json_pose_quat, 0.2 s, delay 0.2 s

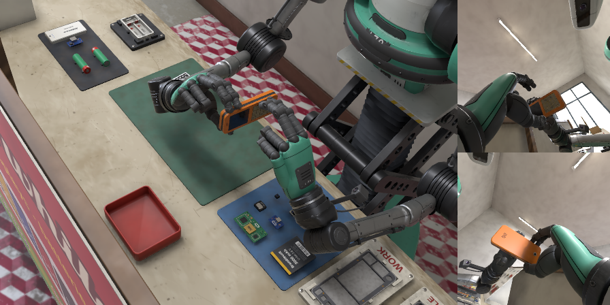R 495 -6 204, -1 100 -6, -2 6 100, 45, tips 15 16 124, 24 76 126, 6 76 125, -10 42 56, -22 42 51. L 453 49 212, 0 -100 0, -1 0 -100, 70, tips 15 -4 124, 23 -89 126, 6 -89 125, -10 -40 66, -21 -39 60. Base. Camera 927 532 886, -42 -51 -75, -81 59 5
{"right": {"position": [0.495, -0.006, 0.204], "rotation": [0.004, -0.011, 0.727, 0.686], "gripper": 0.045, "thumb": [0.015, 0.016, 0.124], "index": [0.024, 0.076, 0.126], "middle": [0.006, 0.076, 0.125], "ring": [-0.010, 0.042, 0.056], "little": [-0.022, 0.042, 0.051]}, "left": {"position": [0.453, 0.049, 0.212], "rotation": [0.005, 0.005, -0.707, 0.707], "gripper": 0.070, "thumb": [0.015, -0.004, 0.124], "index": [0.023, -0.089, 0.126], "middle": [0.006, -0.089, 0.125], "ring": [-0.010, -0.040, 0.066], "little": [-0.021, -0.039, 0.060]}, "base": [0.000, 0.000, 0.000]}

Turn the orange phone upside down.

{"right": {"position": [0.497, -0.003, 0.212], "rotation": [0.002, -0.005, 0.704, 0.710], "gripper": 0.030, "thumb": [0.017, 0.034, 0.121], "index": [0.023, 0.067, 0.124], "middle": [0.006, 0.067, 0.123], "ring": [-0.011, 0.042, 0.056], "little": [-0.021, 0.041, 0.052]}, "left": {"position": [0.454, 0.049, 0.212], "index": [0.024, -0.090, 0.126]}}
